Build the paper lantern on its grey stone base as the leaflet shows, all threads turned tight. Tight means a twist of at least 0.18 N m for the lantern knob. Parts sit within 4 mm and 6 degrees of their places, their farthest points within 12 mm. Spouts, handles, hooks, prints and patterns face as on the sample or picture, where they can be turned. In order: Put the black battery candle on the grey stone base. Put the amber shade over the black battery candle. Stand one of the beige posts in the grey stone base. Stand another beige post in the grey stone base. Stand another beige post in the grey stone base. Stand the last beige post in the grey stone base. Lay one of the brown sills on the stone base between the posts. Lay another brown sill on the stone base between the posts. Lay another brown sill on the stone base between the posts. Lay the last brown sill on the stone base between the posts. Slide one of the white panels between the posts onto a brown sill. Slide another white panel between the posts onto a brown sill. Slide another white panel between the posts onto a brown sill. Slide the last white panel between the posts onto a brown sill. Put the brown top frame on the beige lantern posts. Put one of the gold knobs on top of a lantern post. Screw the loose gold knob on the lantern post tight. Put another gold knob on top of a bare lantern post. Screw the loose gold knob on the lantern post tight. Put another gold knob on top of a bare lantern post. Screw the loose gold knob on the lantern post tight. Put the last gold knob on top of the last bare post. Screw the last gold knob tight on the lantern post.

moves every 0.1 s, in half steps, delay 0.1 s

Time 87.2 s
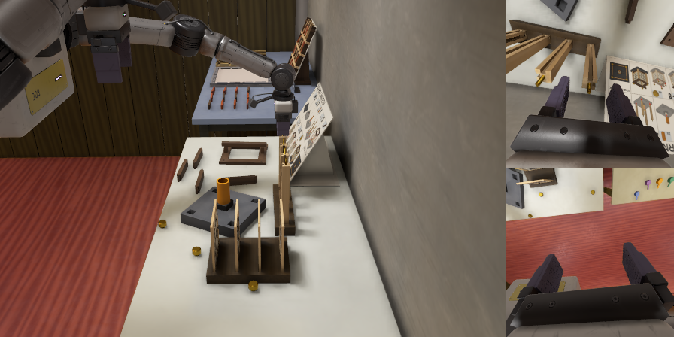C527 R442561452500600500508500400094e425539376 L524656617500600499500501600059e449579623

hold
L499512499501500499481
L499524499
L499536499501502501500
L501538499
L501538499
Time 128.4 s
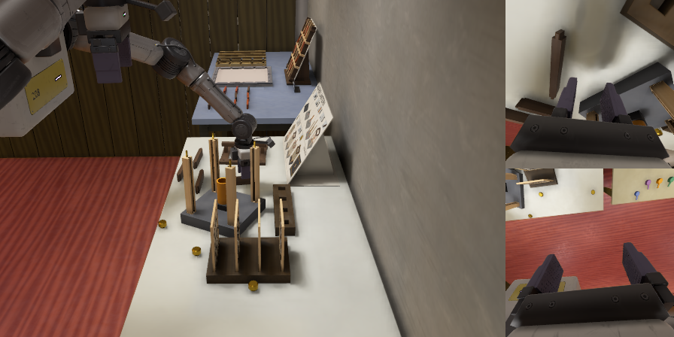C527 R442561452500600500508500400094e425539376 L491702625499600500522500402039e434598631

L493512505500514500500
hold
hold
hold
hold
L500500500 B500508500
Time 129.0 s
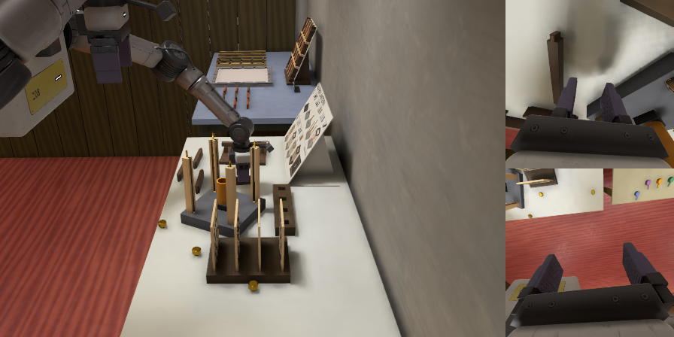C527 R442561452500600500508500400094e425539376 L490704625500600500513500401039e433600631

B500522500
B500535500
B499537500
B499527500
hold
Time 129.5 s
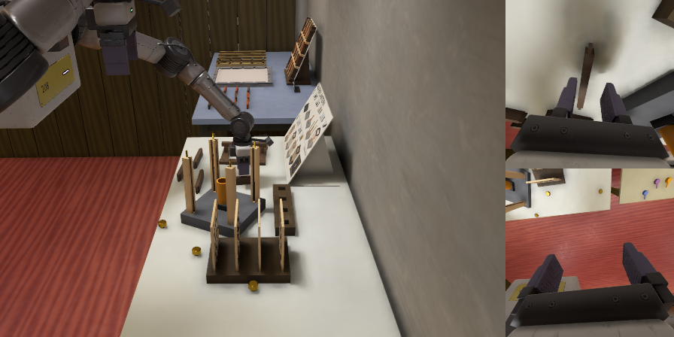C527 R442561466500600500508500400094e425539388 L490704640500600500513500401039e433600642

hold
hold
hold
hold
hold
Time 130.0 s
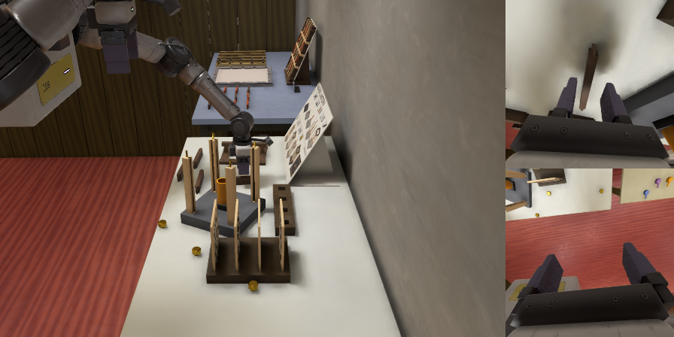C527 R442561466500600500508500400094e425539391 L490704640499600500513500401039e433600645

hold
hold
hold
L499504501500500500491
L497506503
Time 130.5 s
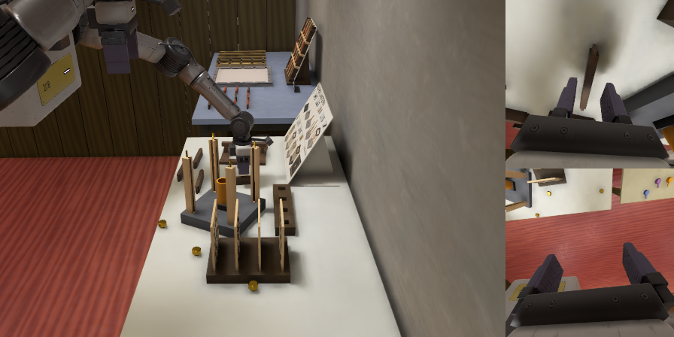C527 R442561467500600500508500400094e425539391 L490704640500600500513500401039e433600645

L499506501
hold
hold
hold
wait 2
L496510502
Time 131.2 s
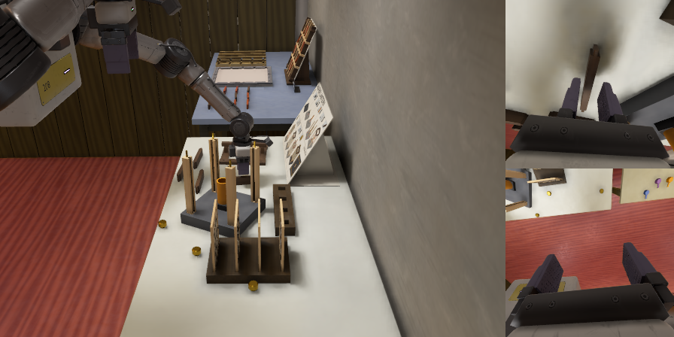C527 R442561467500600500508500400094e425539391 L490705640500600500513500401030e433601644

L492522500501500499500
L487532499
L487534496
L490528499499500499500
L493518499
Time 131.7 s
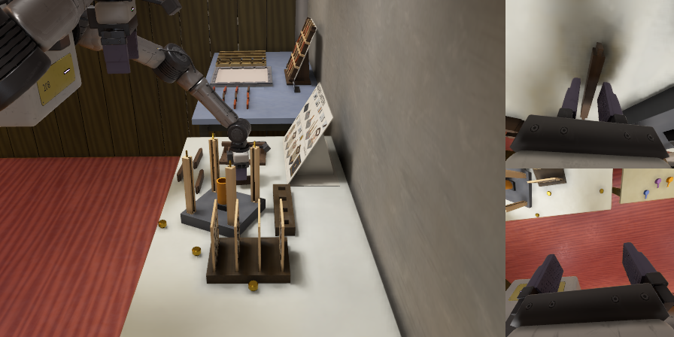C527 R442561467500600500508500400094e425539391 L487712640500600500513500401030e432605642

hold
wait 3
L500500500500500500470
hold
hold
hold
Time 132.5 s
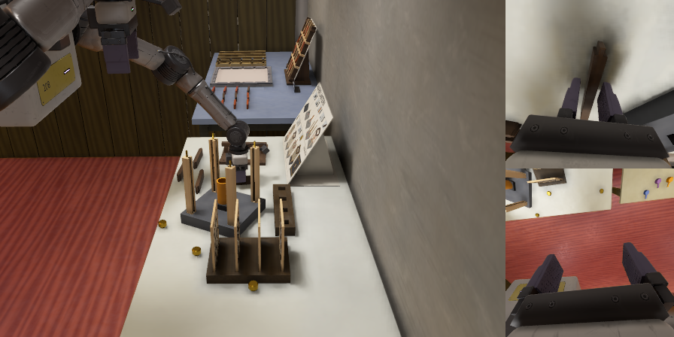C527 R442561467500600500508500400094e425539391 L487713640501600500513500401030e431606642

hold
hold
hold
hold
L500498500
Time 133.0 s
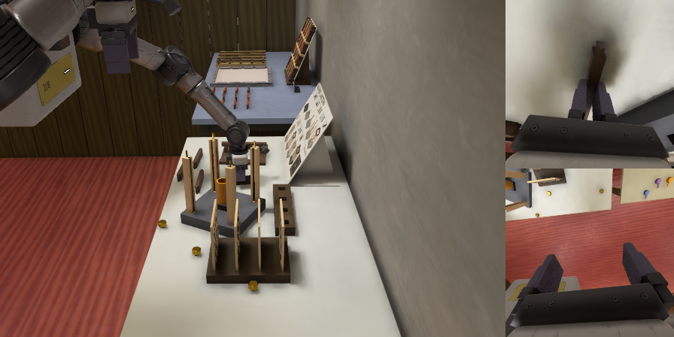C527 R442561467500600500508500400094e425539391 L487713640501600500513500401013e431606642

L500482500
L501460499
L503430494500502500500
L501408484500506500500e492426551
L498390472500510500500e487418553
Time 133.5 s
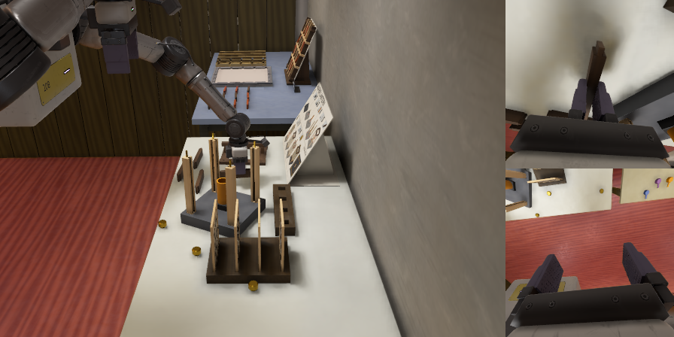C527 R442561466500600500508500400094e425539391 L487703639501600500512500401013e430600647

L498380460499514501500e484418548
L499376451499516501500
L500376446500518503500
L498376445500518503500
L498378445499518501500
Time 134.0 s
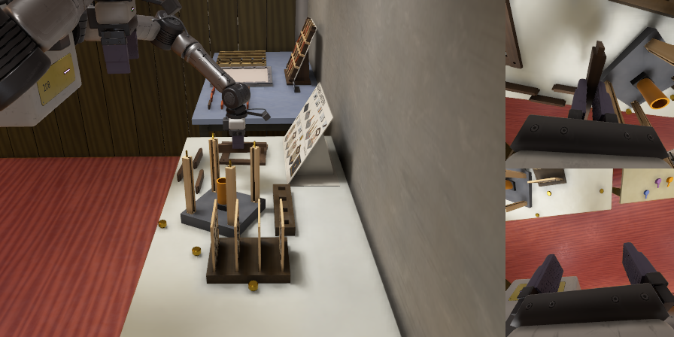C527 R442561467500600500508500400094e425539391 L487672627501600500499500400013e427581658

L500382446500518500500
L500390443500520500500e503454505
L499410435499522501500
L499432426499526501500
L498448412500530503500
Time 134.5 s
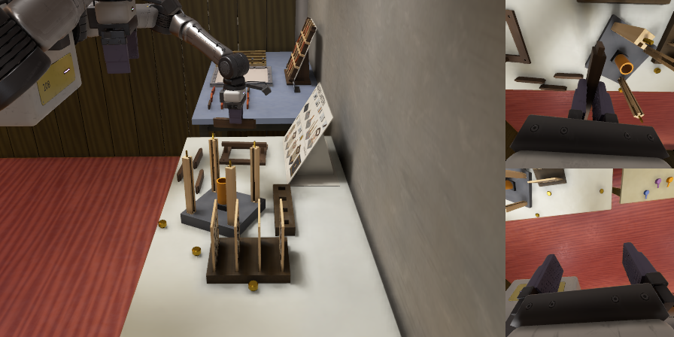C527 R442561467500600500508500400094e425539391 L486645613501600500481500402013e426569661

L499454405500532500500
L499474411500530500500
L497496428500524500500
L499526451500518500500e532510470
L501544469500510500500e524516476
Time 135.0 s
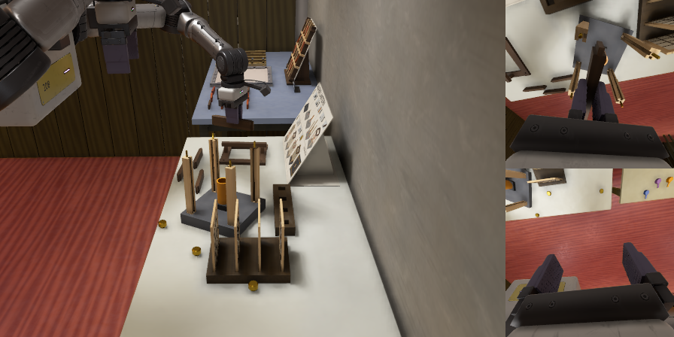C527 R442561466500600500508500400094e425539391 L486638591501600500457500410013e436568654

L501544484500504500500e515518484
L498534493500502500500e507512493
L500516500e501504499
hold
hold
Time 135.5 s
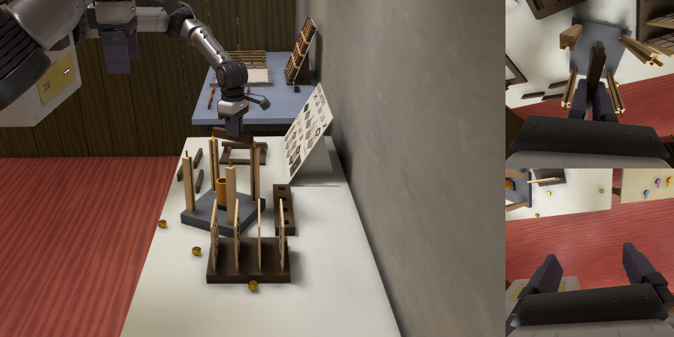C527 R442561467500600500508500400094e425539391 L486647588501600500454500411013e440571650

hold
L499500513
L499502528
L498502547499498499500
L499504552
L498506547
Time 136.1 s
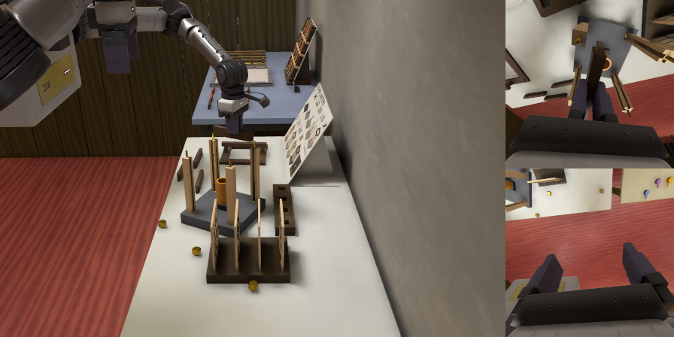C527 R442561466500600500508500400094e425539391 L485647595501600499455500411013e437571653

L499512534
L500520518
L499526507
L500524500
L500518500
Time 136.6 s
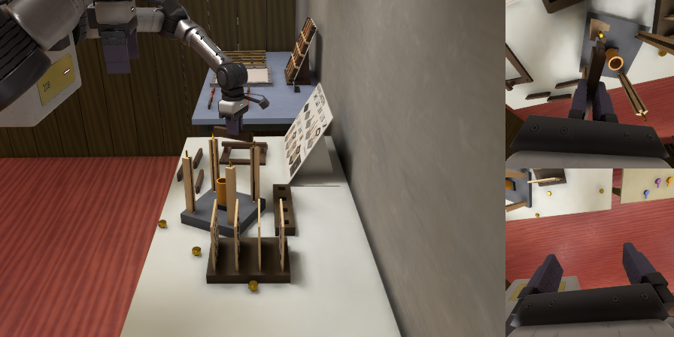C527 R442561466500600500508500400094e425539391 L485651601501600499455500411013e433572656

L500510500
L500504500
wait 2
L500500500
L501504499
L501506499
